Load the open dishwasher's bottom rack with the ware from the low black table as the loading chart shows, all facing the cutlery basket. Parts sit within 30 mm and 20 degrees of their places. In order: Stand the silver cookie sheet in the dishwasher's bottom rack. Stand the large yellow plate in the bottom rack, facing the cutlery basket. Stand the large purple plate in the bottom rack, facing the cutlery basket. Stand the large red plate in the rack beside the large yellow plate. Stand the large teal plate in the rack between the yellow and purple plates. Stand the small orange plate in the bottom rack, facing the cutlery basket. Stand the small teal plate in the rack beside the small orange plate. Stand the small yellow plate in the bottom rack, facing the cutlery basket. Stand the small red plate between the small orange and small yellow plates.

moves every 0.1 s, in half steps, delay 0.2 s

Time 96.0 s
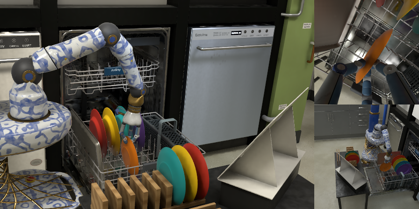C521 R481715678488599493588514546001t500489647i505504646m494504646e457585649

R500502500t500496498i505502498m495502498
Rt500488499i514507500m486507500
Rt500487500i516508501m486507501
Rt500489501i512506502m489506502
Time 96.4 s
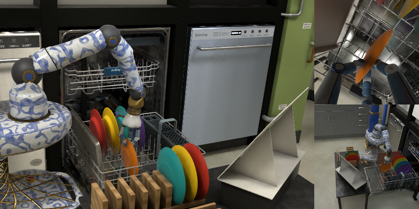C521 R481717678488599493588514546005t500487646i507505645m492505645e458587649

Rt500495501i505503501
Rt500500501
Rt500502500
hold
hold
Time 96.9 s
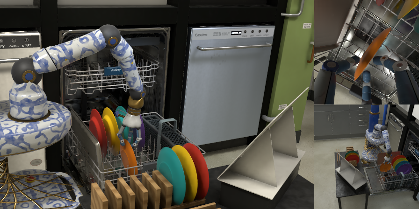C521 R481717678488599493588514546033t500475647i521512647m479512646e458587649

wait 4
R500486500
R502468501
R507444492e492460474
R512424479t500499500i501500500m499501500
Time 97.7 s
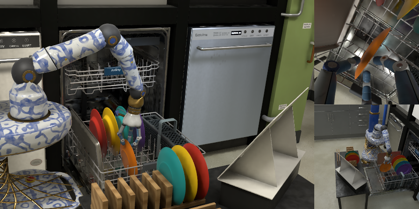C521 R481715678488599493588514546032t500476647i521512647m479512646e457586649

R518418455
R523426434498500499500
R526438418t500499500
R528446412496500501500
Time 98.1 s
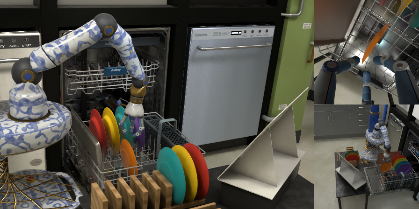C521 R484699671489599493588513546033t500475647i521512647m479513646e454575642

R529450410
R529450410496500499500
R529450409
R527450410
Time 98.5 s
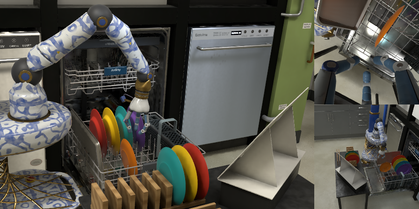C521 R490687652489599492588514546034t500474647i522512647m478513646e451566629

R527450410496500499500
R529448410
R529450409496500499500
R529450409
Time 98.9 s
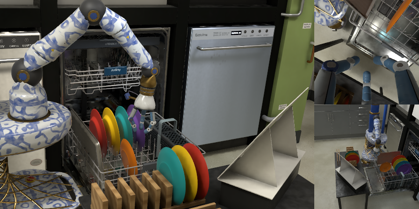C521 R496676632490599490588513546034t500474647i522512647m478513646e446559619

R529450410496502499500
R529450410
R529450410496500499500
R529450409e492500461
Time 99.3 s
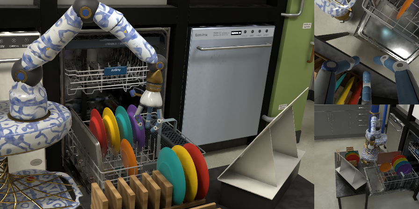C521 R502664611491599488588513545034t500474647i522512647m478513646e443556610

R530454407496500499500
R532458407
R534466406
R538474403498502499500
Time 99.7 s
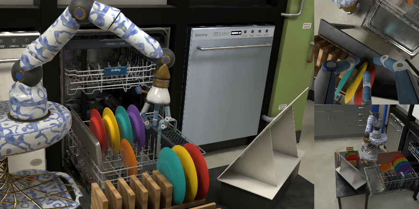C521 R509654591492599487588513545034t500474647i522512647m478513646e441555602

R540484402496502499500
R542492402
R544500409
R541506419
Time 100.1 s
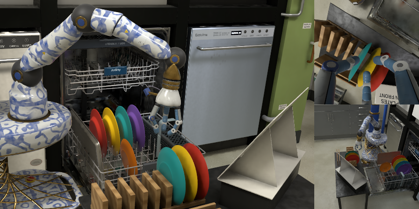C521 R517649570492599486589514544034t500474647i522512647m478513646e445561594

R530508438
R519506462
R510502484
hold
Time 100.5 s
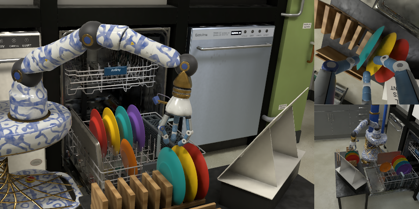C521 R524650554492599485589514544034t500474647i522512647m478513646e452574587

hold
hold
R500508500
R498518499
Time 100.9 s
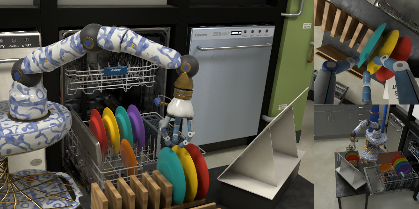C521 R525650553492599485589514544034t500474647i522512647m478513646e453576586

R496528499
R497534497t500503500i497499500m502498500
R495534496t500505500i496498500m504497500
R493528496t500505500i496497500
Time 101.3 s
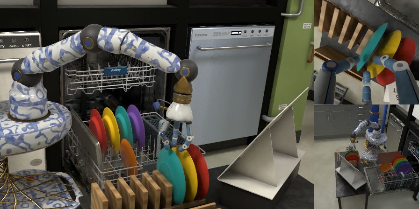C521 R524654552492599485589514544034t500475647i522512647m478513646e453576586

R491520497t500505500i496497500m504498500
R492516497t500505500i496497500m504498500
R496508499t500505500i495498500m504498500
Rt500505500i495498500m504497500
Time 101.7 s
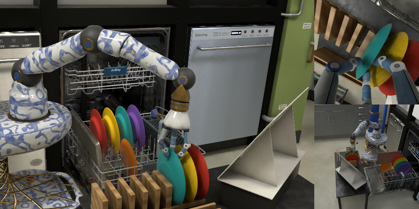C521 R523660551492599485589514544023t500481647i517509647m483510647e453577585

Rt500505500i495497500m504497500
R500500500t500505500i495497500m504497500
Rt500505500i495497500m505498500
Rt500500499i495497500m505497500
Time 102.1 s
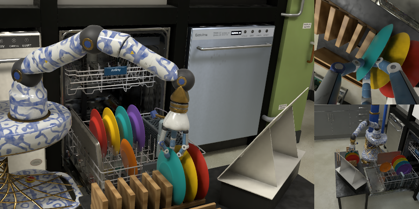C521 R522661551492599485589514544011t500487647i511507647m487507647e453577585

Rt500499499i494496499m505497499
Rm506496499
Ri498498499m504497500
Rt500507497i493496495m507496496
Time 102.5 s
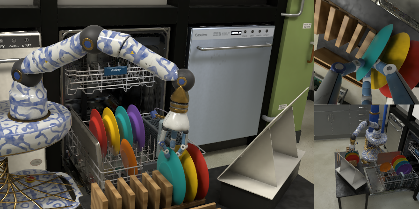C521 R522661551492599485589514544005t500486647i506504648m492505647e453577585

Rt500512495i487492491m512493491
Rt500515493i483490488m516491488
R500496500m515491489
R500488500
R500474500
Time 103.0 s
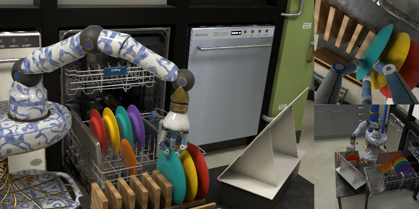C521 R522661551492599485589514544001t500488646i505503647m494504646e453577585

R499450502
R498426506
R492412516
R485408531
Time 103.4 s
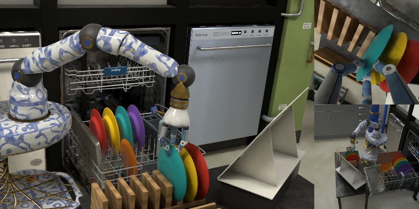C521 R522656551492599485589514544001t500489646i505504647m494504646e452575585

R475424548e466446520
R465450566
R457476582
R450492595
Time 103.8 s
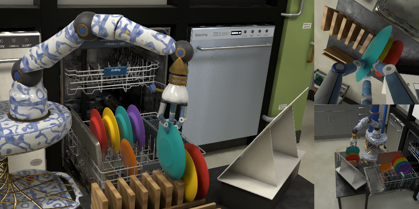C521 R519638558493599485589514544001t500489646i505504647m494504646e446565589

R450504597
R448514596
R448522596
R448524596
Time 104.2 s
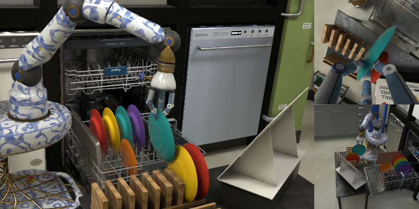C521 R508636580493599484589513544001t500488646i505503646m494504646e434550600

R450528595
R451532593
R451534593
R450536591
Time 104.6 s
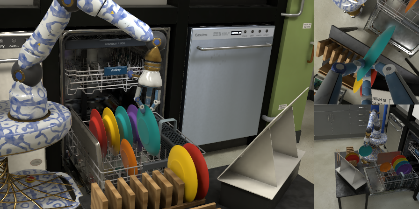C521 R498642599493599485589513544001t500488646i505503646m494504646e429546607

R450538589
R452540589e500500523
R455544588e509506522
R454548586
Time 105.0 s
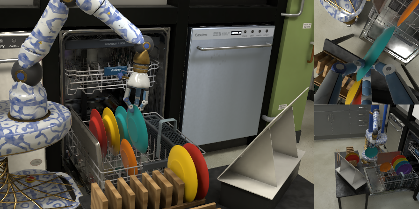C521 R488651619493599485589513544001t500488646i505503646m494504646e426544614

R454552586
R457556582
R458560579
R459562577
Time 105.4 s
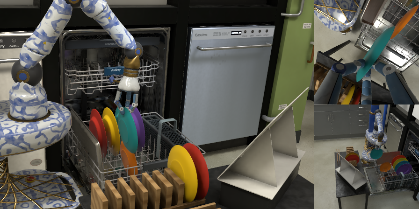C521 R478662638493599485589513544001t500488646i505503646m494504646e429546620

R461566576
R462566574
R468558563
R474548552
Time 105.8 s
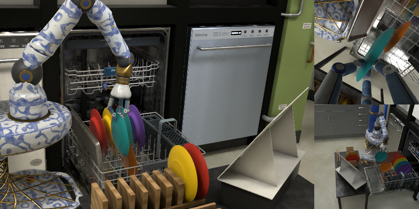C521 R469676656492599485589514544001t500488646i505503646m494504646e436552631

R481532536
R487518521
hold
R499500502500498500500
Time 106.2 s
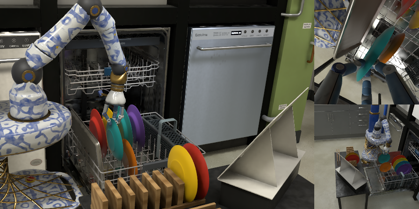C521 R463688668492599485589514544000t500488646i505503646m494504646e440558641

hold
hold
R500504500
R500514500
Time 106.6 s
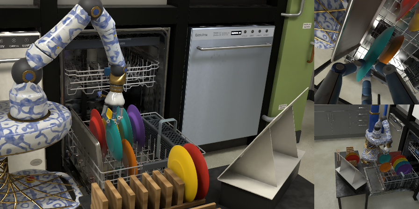C521 R463689669493599485588514545000t500488646i505503646m494504646e441559642

R501532498
R503544499500498500500
R508548503
R513548506
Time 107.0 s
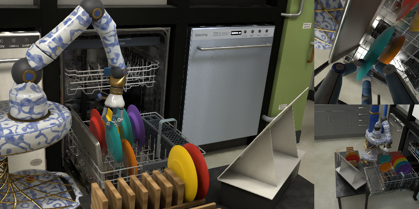C521 R463693669493599485588514545000t500488646i505503646m494504646e442562644

R514546509e527540514
R513542506
R509536503
R505532504
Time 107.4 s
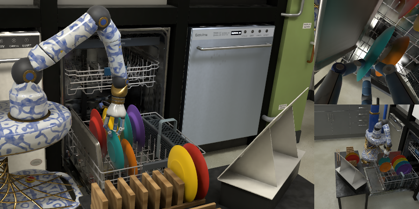C521 R465704670492598484588514545000t500488646i505503646m494504646e448570648

R504530501
R502530501
R502524501
R500518500
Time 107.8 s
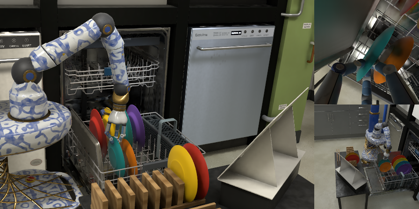C521 R467712670492598484588514545000t500488646i505503646m494504646e451577651

R498508499t500507496i491494493m508495494
R500500500t500496499i505502498m495502498
Rt500489500i514508500m486507500
Rt500488500i515508501m486508501
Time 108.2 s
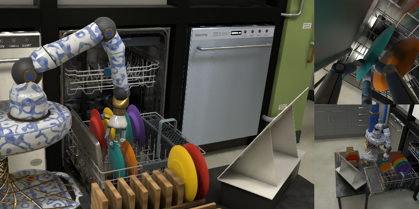C521 R467717670493599484588514545001t500488646i505503646m494504646e453581653

hold
Rm495503501
Rt500499500
Rt500501500
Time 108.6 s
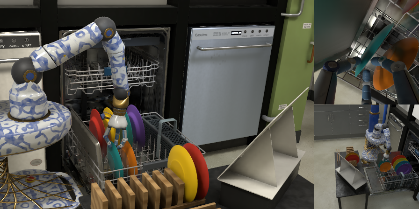C521 R467717670493599485588514545029t500476646i519511646m481511646e453581653

hold
R500500500
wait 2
R500486500
R503470499
R509444493
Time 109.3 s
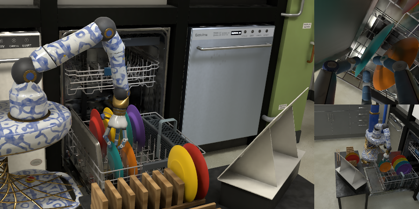C521 R467717670493599485588514545031t500476646i521512647m479512647e453581653

R516424484t500498501i501501500m499501500
R528420463498500499500
R539426443
R547436432496500499500m499500500
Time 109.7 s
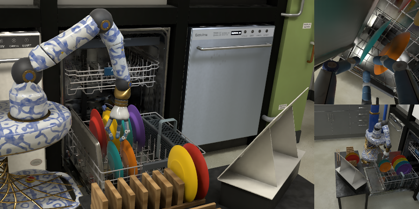C521 R469703668493599485588513546033t500475647i521512647m479512647e450572647

R549446424
R550450422496500499500
R551450420494500498500
R550450422
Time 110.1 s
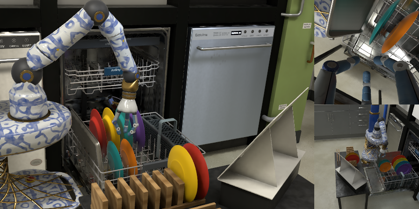C521 R479690652494598483588513545034t500475647i522513647m478513647e447562634

R551450420496500499500
R551448420494500498500e490486454
R550448422494500498500
R552450423494500498500
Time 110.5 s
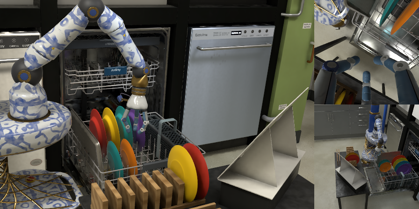C521 R490678634495598480588514545035t500475647i522513647m478512647e444557624

R552450423
R551450420497500497500
R551450420495500496500
R551450420
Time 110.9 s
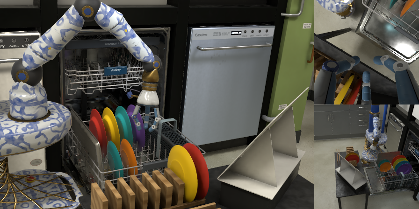C521 R501667617496597477588514545035t500475647i522513647m478512647e442555615

R551450420496500499500
R551454420494500498500
R551458418
R553466415497498497500
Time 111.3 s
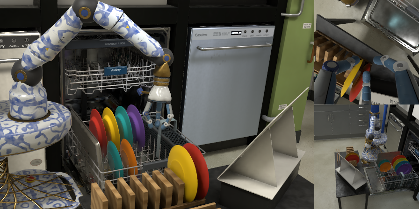C521 R512656599497597475589514544035t500475647i522513647m478512647e442556609

R554474411
R553484408496500499500e529542459
R551494408
R547500413
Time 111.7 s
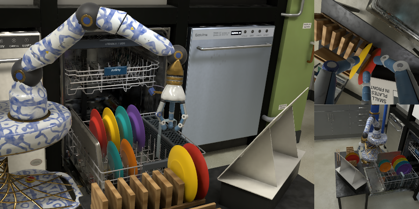C521 R524649579498596473588514545035t500475647i522513647m478512647e447561602

R543506419499500497500
R531508441
R521506465
R510502484
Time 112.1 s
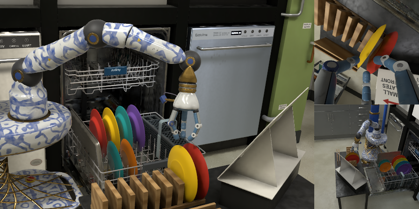C521 R533649561498596473589514544035t500475647i522513647m478512647e454573594

hold
hold
hold
R500508500
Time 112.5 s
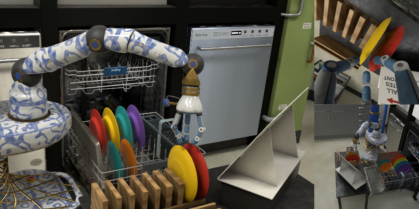C521 R535650558499596472589514544035t500475647i522513647m478512647e457578592

R498518499
R496530499
R496534499t500504500i497498500m502499500
R495534496t500506500i495497500m504498500
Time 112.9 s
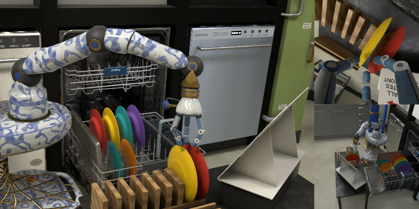C521 R534652558499596472589514544035t500475647i522513647m478512647e457578592

R493528496t500506500m504498500
R492522497t500506500i495497500m504498500
R492516497t500506500i495497500m504498500
R496510499t500506500i495497500m504498500
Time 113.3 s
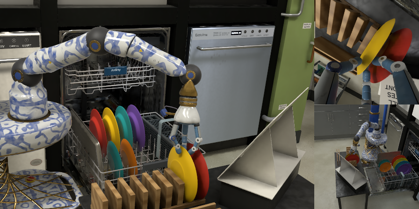C521 R533660557499596472589514544025t500481647i517510647m481511647e457579591

Rt500506500i495497500m504497500
R500500500t500501500i495497500m505497500
Ri495497500m505497500
Rt500499499i495497499m505497499
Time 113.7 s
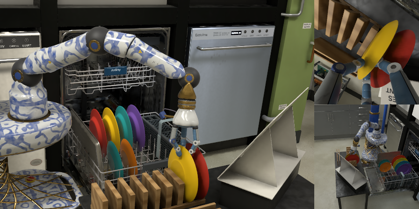C521 R533661557499596472589514544012t500488647i512507647m486508647e457579591

Ri495497499m505497499
Ri495497500m505497500
hold
Rm505497500
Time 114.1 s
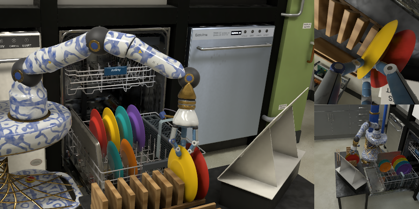C521 R532661557499596472589514544006t500485647i507504647m491505646e457579591

Rt500504498i495497496m504498497
Rt500509496i489494492m510494493
Rt500514494i483491488m516491489
R500496500t500514493i483491488m516491489
R499488502i483490488m516491489
R499476502
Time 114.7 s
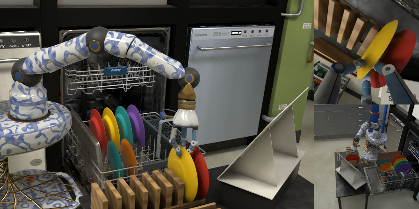C521 R532662557499596472589514544001t500488646i505503647m493504646e457579591

R499454502
R498432506
R492416516
R483410530
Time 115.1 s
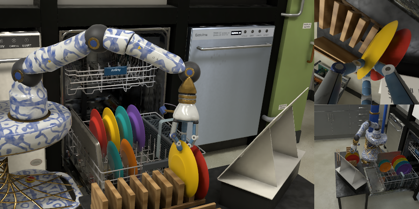C521 R532655557499596472589514544001t500488646i505503647m494504646e456577591

R472424552
R463444572
R457468587
R457486595e461452533
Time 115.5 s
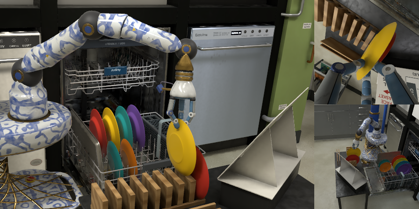C521 R528638566500596472589513544001t500488646i505503647m494504646e450567595

R461498601
R465504602
R474510605504500501500
R484514607
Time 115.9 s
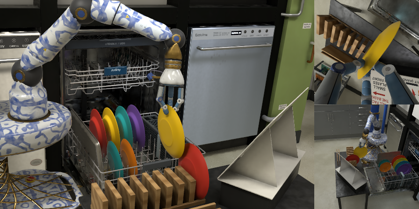C521 R519636587500596472589513544000t500488646i505503647m494503646e441556603

R496520604504500501500
R501526602506500502500
R508530600506500500500
R514532600506500500500
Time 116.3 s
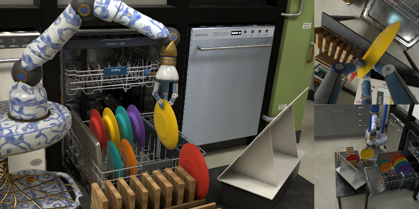C521 R517640610499597474589513544000t500488646i505503647m494503646e441554612

R516534601506500500500
R515536598506500500500
R509538596504500499500
R505542595504500499500
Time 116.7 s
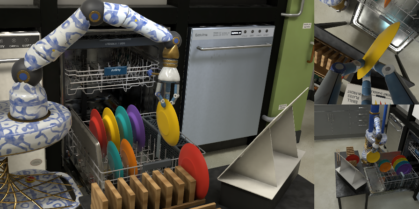C521 R520648632499598478589511545000t500488646i505503647m494503646e447560620

R499546595504500499500e523538538
R494550591504500499500
R486554588504500499500
R481558586
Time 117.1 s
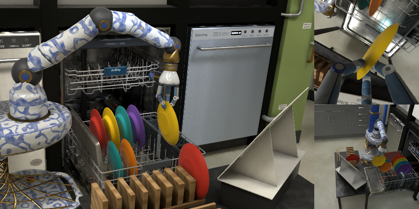C521 R521658653499598480589510545000t500488646i505503647m494503646e453568629

R476560583503500499500
R473562579
R468564574
R465564570
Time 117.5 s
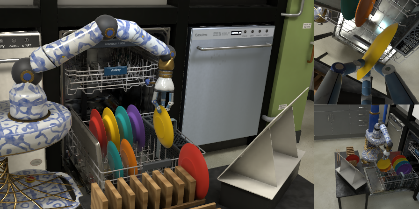C521 R516673674499598482589509545000t500488646i505503647m494503646e456578642

R467556558
R473546548
R483530532
R491516520
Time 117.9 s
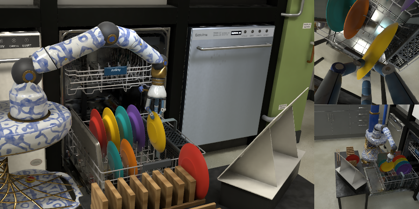C521 R510685686499598482589509545000t500488646i505503647m494503646e456585650

R495504509
hold
hold
hold
